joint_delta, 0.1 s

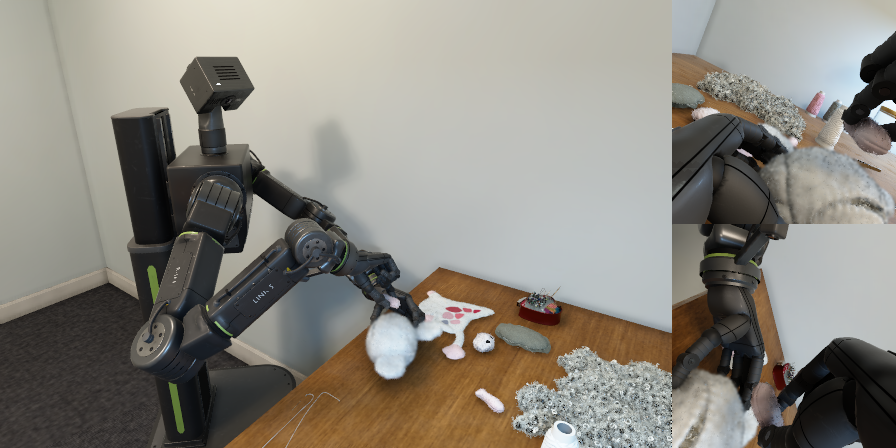R joints -25 52 51 133 76 -69 -45, 404 -412 123, 53 -30 -79, 65 74 15, 7, tips 12 24 105, 13 50 107, 5 37 61, -8 34 54, -17 33 49. L joints 57 -19 -84 60 14 -10 114, 422 -397 47, -31 -90 -30, -92 36 -14, 70, tips 13 2 104, 18 -81 105, 3 -81 105, -10 -74 102, -23 -76 91. Torso joints 543. Camera 221 -1095 537, 11 93 -35, 99 -13 -1

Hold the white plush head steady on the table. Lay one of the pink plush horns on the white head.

R497492491496494509490493t501506499i501495499m500500500r500500500l499500499 L500500500500500500500485t500488501i499507501m500503500r500500500
